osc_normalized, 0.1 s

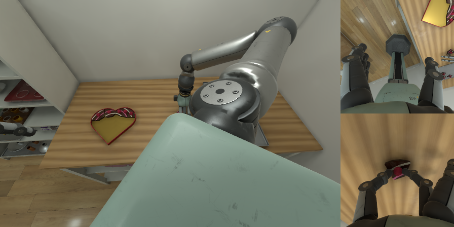R 257 -511 831, -1 1 -100, -57 82 1, 21, tips 0 -20 145, 23 102 129, 0 18 147, -23 101 131. L 408 48 1225, 0 0 -100, 0 -100 0, 126, tips 0 76 145, 23 -74 147, 0 -74 147, -23 -74 147. Base. Head -60 54. Camera 89 -66 1463, 29 -50 -81, -87 -50 0

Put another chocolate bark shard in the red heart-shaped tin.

[0.000, 0.000, 0.000, 0.000, 0.000, 0.000, 0.81, 0.000, 0.012, 0.000, 0.000, 0.000, 0.000, 0.000, -0.011, 0.000, 0.000, 0.000, 0.000, 0.000, 0.000, 0.000, 0.000, 0.000, 0.000, -1.00, 0.000, 0.000, 0.000, 0.000, 0.000, 0.000, 0.000, 0.000, 0.000, 0.000, 0.000, 0.000, 0.000, 0.000, 0.000, 0.000, 0.000]
